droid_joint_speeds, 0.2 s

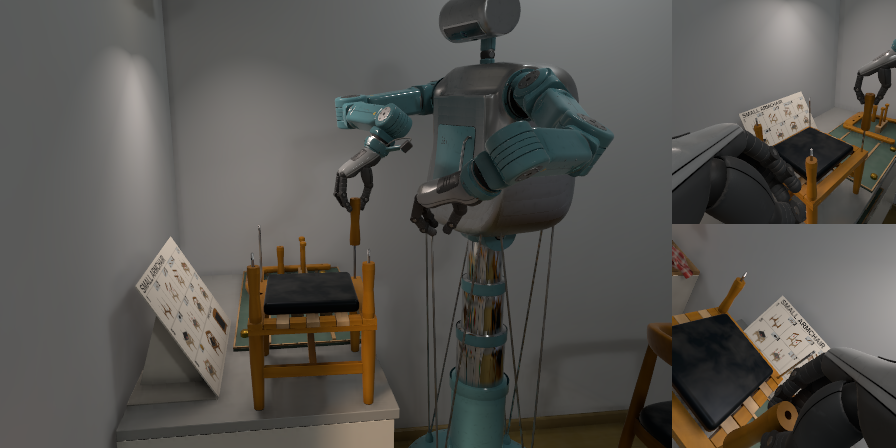R joints 85 -1 -94 97 47 -95 101, 419 81 1138, -1 -1 -100, 100 -5 -1, 14, tips 14 31 124, 24 62 125, 5 57 124. L joints 46 64 -23 47 114 -100 -44, 404 493 1174, -29 -53 -80, -83 55 -6, 8, tips 15 -35 124, 24 -58 125, 6 -59 125. Torso joints 492. Base. Camera 841 1321 1387, -28 -93 -22, -96 29 -1

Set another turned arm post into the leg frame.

[-0.11, 0.00, -0.09, -0.03, -0.12, 0.08, 0.03, 1.00, 0.000, 0.000, 0.000, 0.000, 0.000, 0.000, 0.000, 0.000, 0.000, -0.01, 0.01, 0.01, 0.02, 0.01, 0.01, 0.01, 0.91, 0.000, 0.000, 0.000, 0.000, 0.000, 0.000, 0.000, 0.000, 0.000, 0.000, 0.000, 0.000, 0.00]
